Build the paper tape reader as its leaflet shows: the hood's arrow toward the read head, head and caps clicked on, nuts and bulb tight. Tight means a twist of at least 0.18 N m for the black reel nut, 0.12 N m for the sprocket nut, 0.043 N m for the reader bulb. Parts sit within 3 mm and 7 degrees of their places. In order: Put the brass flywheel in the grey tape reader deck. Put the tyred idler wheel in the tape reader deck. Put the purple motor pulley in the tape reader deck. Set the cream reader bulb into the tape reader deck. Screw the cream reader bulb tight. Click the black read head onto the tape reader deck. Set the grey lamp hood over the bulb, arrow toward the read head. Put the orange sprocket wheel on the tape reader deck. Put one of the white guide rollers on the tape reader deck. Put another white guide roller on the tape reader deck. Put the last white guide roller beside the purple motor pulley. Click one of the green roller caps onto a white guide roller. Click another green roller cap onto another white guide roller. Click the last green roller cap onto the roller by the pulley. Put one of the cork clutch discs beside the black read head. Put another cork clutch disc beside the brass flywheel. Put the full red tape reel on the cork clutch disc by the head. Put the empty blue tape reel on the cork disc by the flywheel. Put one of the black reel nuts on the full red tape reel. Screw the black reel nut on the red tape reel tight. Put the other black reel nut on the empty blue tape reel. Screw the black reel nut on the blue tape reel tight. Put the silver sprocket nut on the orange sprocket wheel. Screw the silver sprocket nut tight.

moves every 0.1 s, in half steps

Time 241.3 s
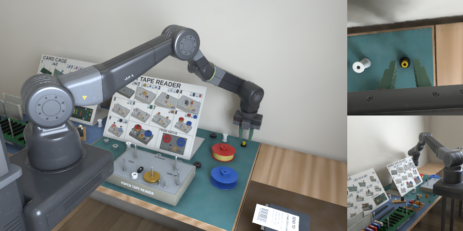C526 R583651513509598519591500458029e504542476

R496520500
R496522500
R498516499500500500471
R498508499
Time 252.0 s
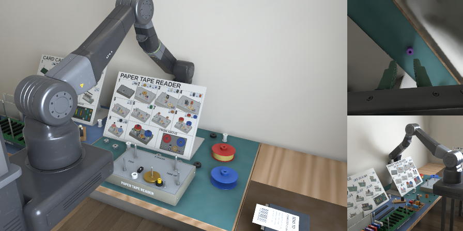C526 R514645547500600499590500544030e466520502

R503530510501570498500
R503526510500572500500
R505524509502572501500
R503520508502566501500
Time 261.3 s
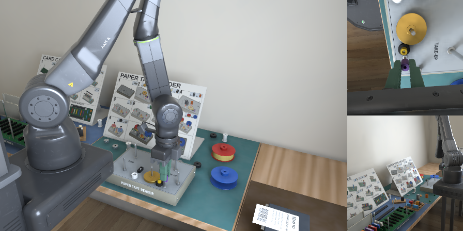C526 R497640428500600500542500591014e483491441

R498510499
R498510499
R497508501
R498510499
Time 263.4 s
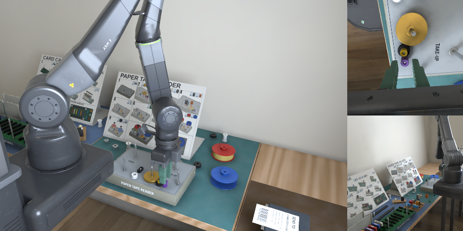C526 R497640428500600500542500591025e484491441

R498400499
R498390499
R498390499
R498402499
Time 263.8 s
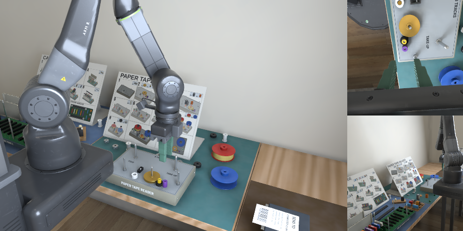C526 R497621428500600500542500591031e459475434

R497420501
R499442502
R499460502
R500480500
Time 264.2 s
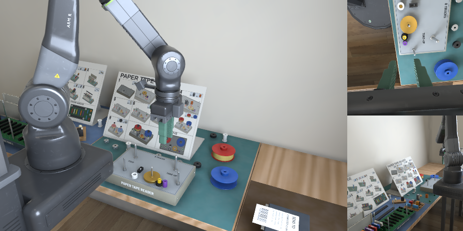C526 R496604428500600500542500591031e444469430

R500492500
hold
R499500502
hold
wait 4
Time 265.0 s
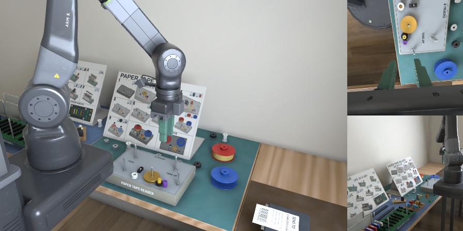C526 R497603428500600500542500591031e444469430

B497501500
B486506500
R498500499 B472511500
B459517500
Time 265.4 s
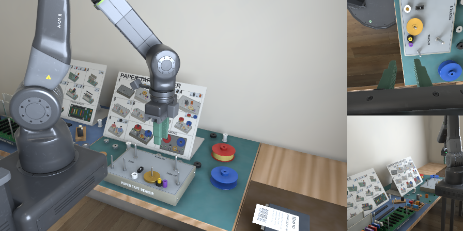C526 R493604425500600500542500591031e439469426

B450520500
B447522500
B449521500
B455518500
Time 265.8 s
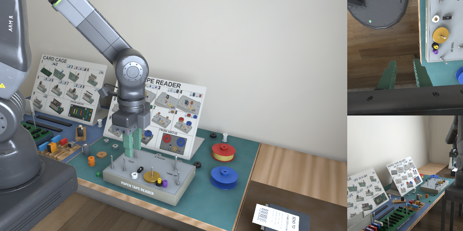C526 R473603406500600500542500591031e422469410

B466513500
B480508500
hold
hold
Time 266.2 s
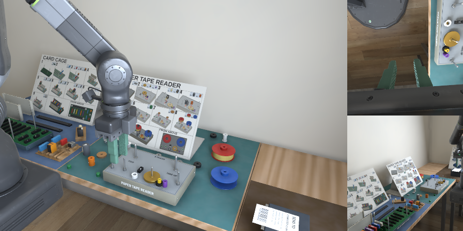C526 R467603400500600501542499591031e414469402

hold
hold
hold
hold
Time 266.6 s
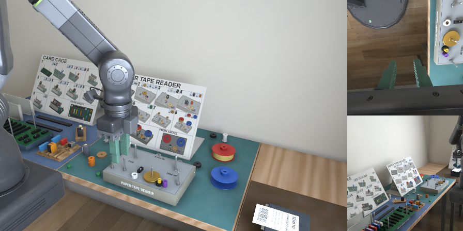C526 R467603401500600500542500591031e415469403

hold
R486506525
R470514553
R455520581
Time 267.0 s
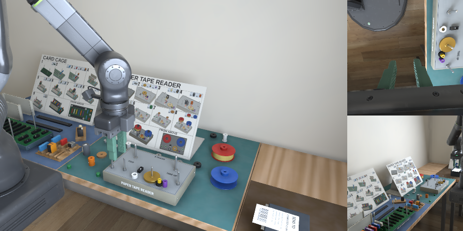C526 R463606408500600500542500591031e414469405

R446524597
R441528605
R439528609
R438528611
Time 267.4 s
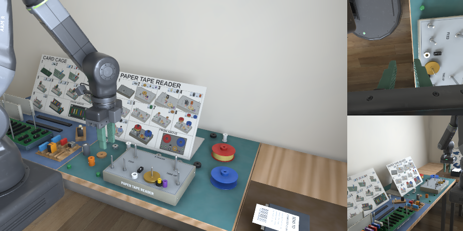C526 R451611431500600500542500591031e412470416

R440528612
R440528612
R440528612
R438530611
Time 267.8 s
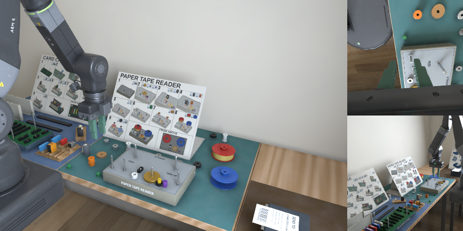C526 R439618455500600500542500591031e409474431

R438530611
R440528612
R440528612
R440528612
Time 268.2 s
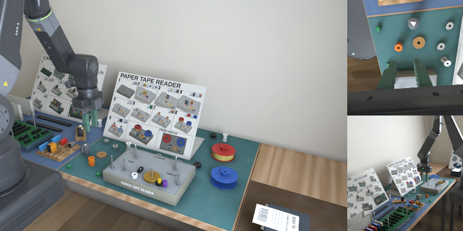C526 R426624479500600500542500591031e402480448

R440528612
R441528610
R441530610
R441530610500500500500
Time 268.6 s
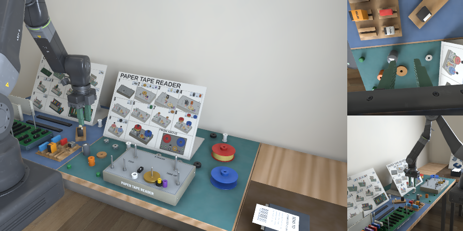C526 R413631503500600500542500591031e394489462

R442532608
R443536604
R445542599
R456546584
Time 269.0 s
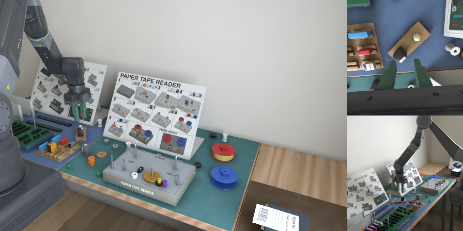C526 R402638522501600499542501591031e386501475

R466546564
R480540539
R491532518
R499516504
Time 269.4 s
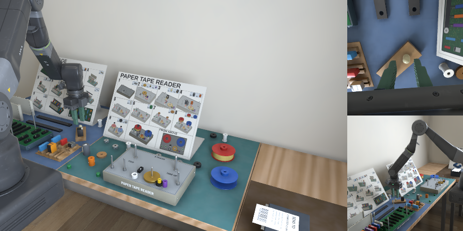C526 R397648533500600499542500591031e383511483

hold
hold
hold
R501500498
R501500496
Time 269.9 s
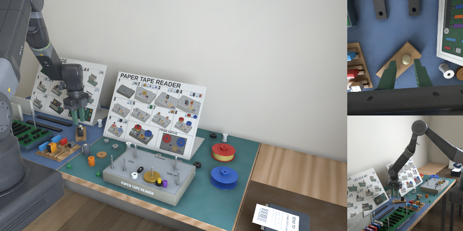C526 R397648533500600500542500591031e383512483

R504498495
hold
hold
hold
R500516500
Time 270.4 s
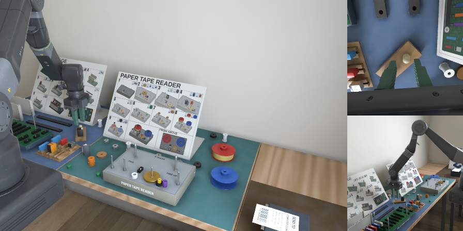C526 R397648532500600500542500591031e383512483

R501532503
R502534501
R501526498500500500494
R501516498
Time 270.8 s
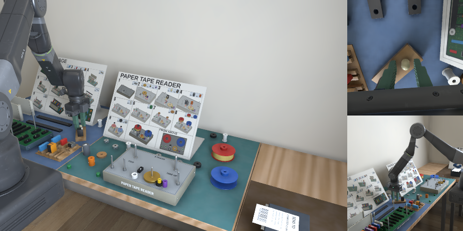C526 R398654533500600499542500591031e383517487

hold
hold
R501498498502500501494
hold
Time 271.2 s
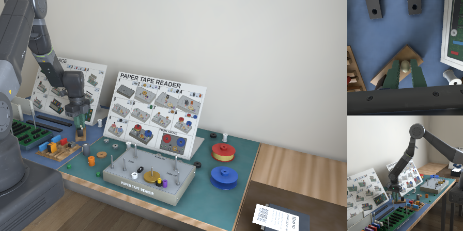C526 R398655533500600500542500591019e383517487

R501498498500500500494
hold
R501498498500500500495
hold
R501498496500500500495
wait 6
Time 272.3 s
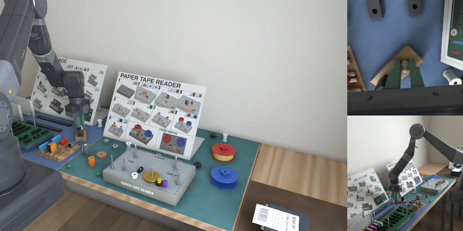C526 R398655533500600500542500591014e383517487

R501470498
R503438497
R518412488
R538404474500498500500
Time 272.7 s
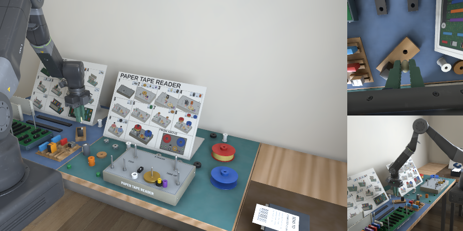C526 R400642531500600500542500591014e384509482

R568418460500492500500
R592444447500488500500
R604470438500484500500
R608486435500480500500
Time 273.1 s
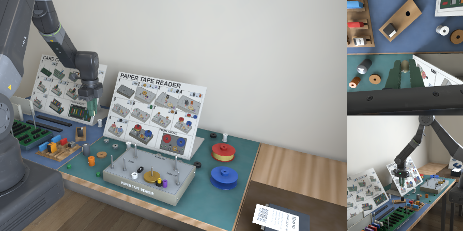C526 R417631522500600500534500594014e395498472

R604496428500478500500
R599498419500478500500
R590498409498476499500
R584498404499474497500
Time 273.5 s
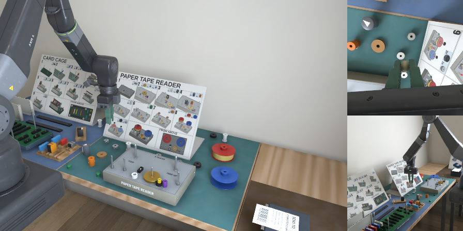C526 R440631502499600500515500599014e409494465

R575498399501474498500
R567500393500474500500
R560498388500474500500
R555500384498474499500
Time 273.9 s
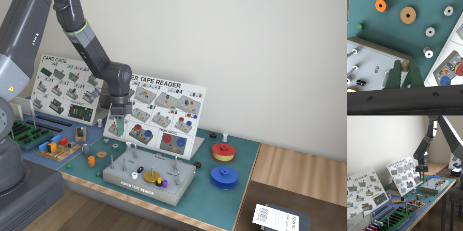C526 R455631479499600501496499600014e420490455

R551500383498476499500
R547502383500478500500
R546506385501480498500
R545512389499482497500
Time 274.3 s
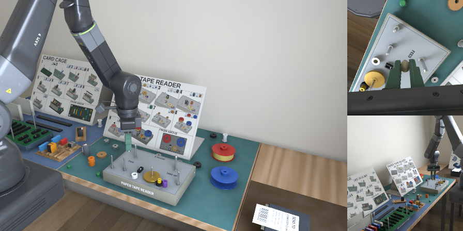C526 R464632457499600501482499598014e431488444

R537520403498486499500
R529528421498490499500
R519530452
R508528475
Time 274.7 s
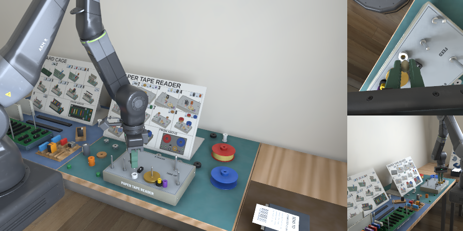C526 R471638440500600500474500597014e441491438

R502518490
R499510497500500500500
hold
hold
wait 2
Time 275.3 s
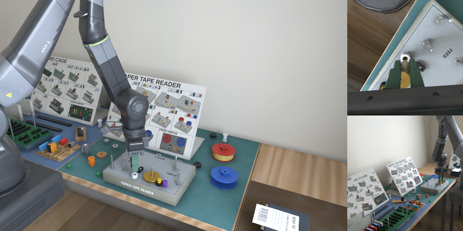C526 R471640439500600500474500597014e444493439

hold
R496498500
hold
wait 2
R498502499
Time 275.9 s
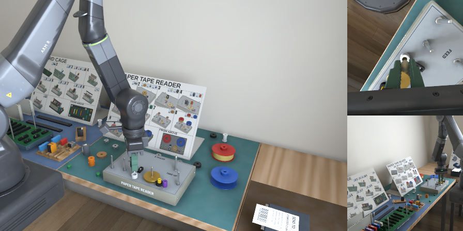C526 R471640439500600500474500597014e444493439

R498506499
R498508499
R498508499
R498510499
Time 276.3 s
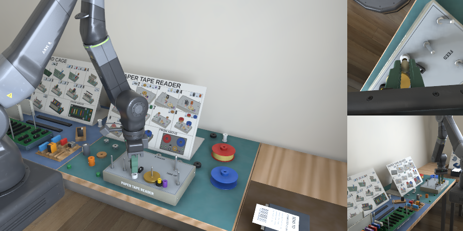C526 R471642439500600500474500597014e445494440

R498510499
R498508499
hold
R498498499
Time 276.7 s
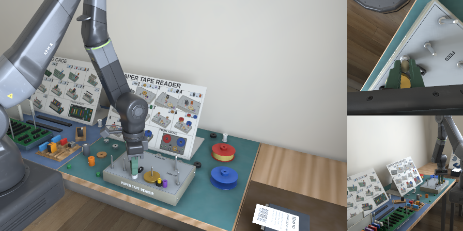C526 R471643439500600500474500597014e446496441

hold
hold
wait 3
R498500499500548500500
R500500500500596500500
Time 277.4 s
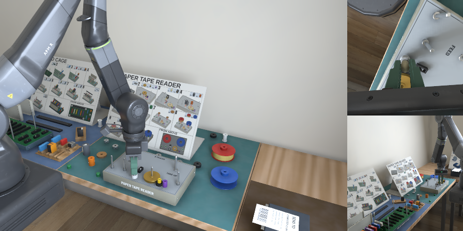C526 R471643439500600500487500599014e446496441

R500500500500614500500
R498500499501616498500
R498500499501618498500
R498500499500616500500
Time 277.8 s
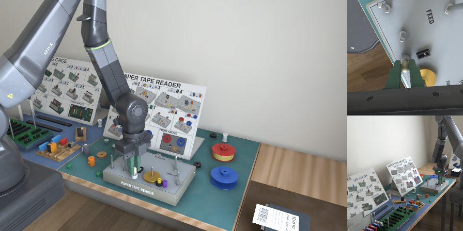C526 R471643440500600500567500574014e446496441

R498500499500616500500
R498500499500618500500
R498500499500618500500
R498500499500616500500
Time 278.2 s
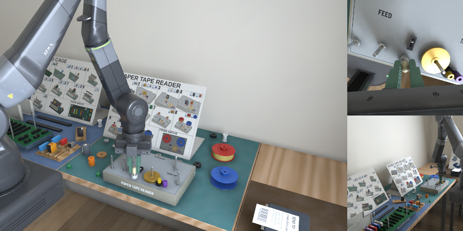C526 R471643440500600500600500497014e446496441

R498500499500616500500
R496500499500618500500
R496500499499618502500
R496500499499616502500
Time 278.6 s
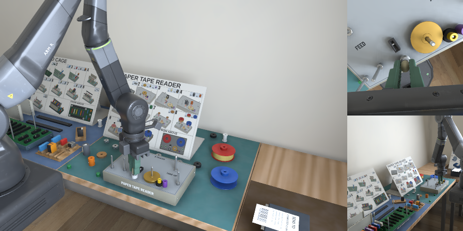C526 R471644440500600500562500422014e446496441

R496500499500616500500
R496500499500618500500
R496500499499618502500
R496500499499616502500
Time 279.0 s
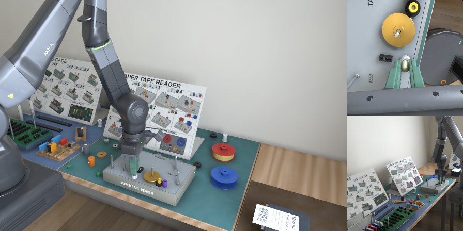C526 R471644439500600500470500404014e446496441

R496500500500616500500
R496500500500618500500
R496500500500618500500
R497500501500616500500
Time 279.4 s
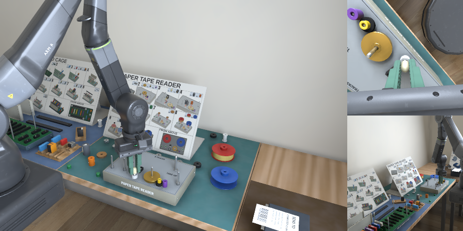C526 R471644439500600500408500461014e446496441

R497500501500616500500
R497500501500618500500
R497500501500618500500
R497500501502608501500
